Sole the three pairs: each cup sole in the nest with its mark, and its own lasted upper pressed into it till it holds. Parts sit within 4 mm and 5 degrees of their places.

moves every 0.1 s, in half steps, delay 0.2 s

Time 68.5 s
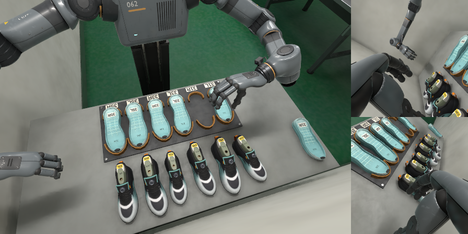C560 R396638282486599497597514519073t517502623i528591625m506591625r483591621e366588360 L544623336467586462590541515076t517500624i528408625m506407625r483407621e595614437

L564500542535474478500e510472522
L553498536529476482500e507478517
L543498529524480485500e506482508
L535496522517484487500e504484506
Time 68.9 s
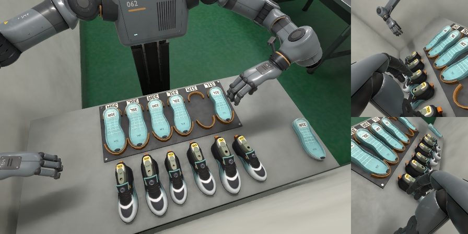C560 R396638282486599497597514519073t517502623i528591625m506591625r483591621e366588360 L563625349491599488590514542076t517500624i528408625m506407625r483407621e597607444

L522496516511490491500e503490505
L512498508506494496500
hold
hold
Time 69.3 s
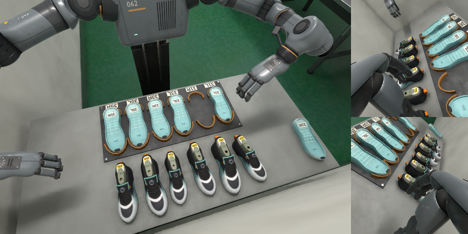C560 R396637282486599497597514519073t517502623i528591625m506591625r483591621e366588360 L569625354500600499585501552076t517500624i528408625m506407625r483407621e598604445

L496500501500504500500
L482504505502524501500
L466510508502544501500i500499500r500499500
L456516511502560501500
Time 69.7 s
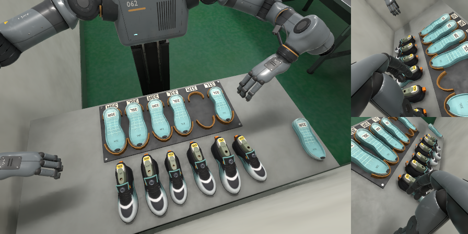C560 R397637282486599497597514519073t517502623i528591625m506591625r483591621e366588360 L569625354500600500587500550076t517500624i528408625m506407625r483407621e598604444

L454520512502570501500m500499500e496516442
L456520511504574501500e496508436
L463520509504574499500t500501500e502486437
L475520506503574499500e508462444
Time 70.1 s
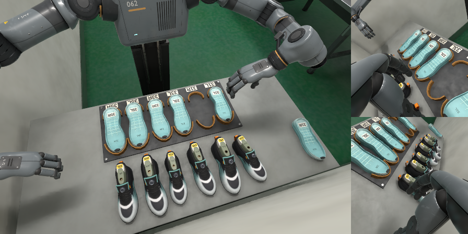C560 R396638282486599497597514519073t517502623i528591625m506591625r483591621e366588360 L560629357500600501600500504076t517500624i528407625m506407625r483407621e598606432

L485522506503574499500e509448446
L497524503503574499500e505444445
L506524500503572499500i500499500m500499500r500499500e500448448
L516526497503572499500e497450451
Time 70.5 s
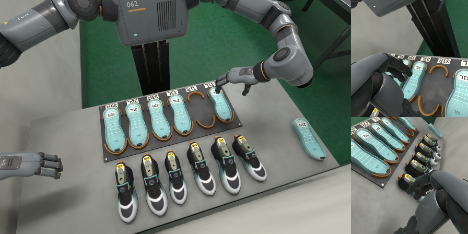C560 R396637282486599497597514519073t517502623i528591625m506591625r483591621e366588360 L555634358502600503586500449077t517500624i528407625m506406625r483407621e599596419

L527528494501572498500e495446452
L539530492501572498500e494444460
L552532490501574496500t500501500e492442461
L564536485501574496500e492442468
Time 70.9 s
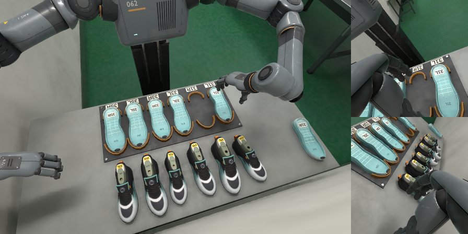C560 R396638282486599497597514519073t517502623i528591625m506591625r483591621e366588360 L560640357505600503546500411078t517500624i528406625m506406625r483406621e598585409

L575538483499574497500e490446478
L587538480499572497500e495460490
L595538481499568497500r500499500e499478502
L597538479499562497500e503490509
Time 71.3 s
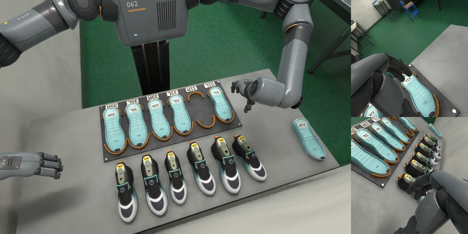C560 R396638282486599497597514519073t517502623i528591625m506591625r483591621e366588360 L573647354507600500498500400079t517501623i528406625m506406625r483406621e597575404

L597536479499556497500
L598534477497552497500
L598534477497550497500
L598532477497546497500
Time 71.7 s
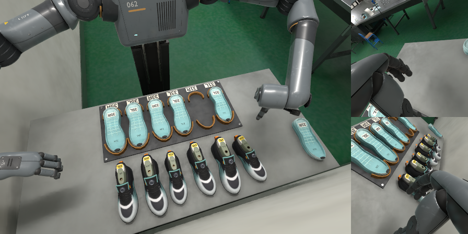C560 R396637282486599497597514519073t517502623i528591625m506591625r483591621e366588360 L597656349507600496448500415079t517501623i528406625m506406625r483405621e597572406

L599532475496542499500
L600530476496540499500
L600530478496536499500
L600528476496536499500
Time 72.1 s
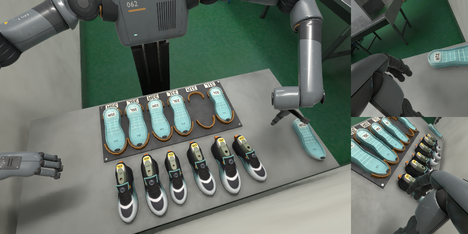C560 R396638282486599497597514519073t517502623i528591625m506591625r483591621e366588360 L618662343506600492422500437079t517501623i528406625m506406625r483405621e598573409

L600528476496536499500
L600528476496534499500
L598530477496534499500
L589528479496530499500
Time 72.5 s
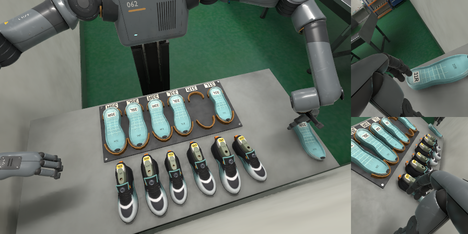C560 R396637282486599497597514519073t517502623i528591625m506591625r483591621e366588360 L641668338504599490408500460079t517501623i528406625m506406625r483405621e598578409

L576524481496526499500
L544514489496516499500
L514506496
hold
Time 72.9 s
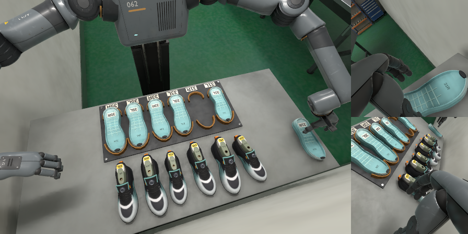C560 R397638282486599497597514519073t517502623i528591625m506591625r483591621e366588360 L659673334502599489402500481079t517501624i528406625m506406625r483405621e597585406

hold
hold
hold
L500502500
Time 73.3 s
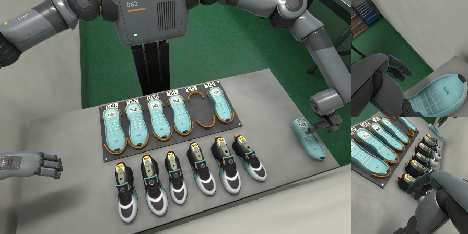C560 R396638282486599497597514519073t517502623i528591625m506591625r483591621e366588360 L659673334502599488402500482079t517501624i528406625m506406625r483405621e597585406

hold
hold
hold
L499522502
L499544504500502500500
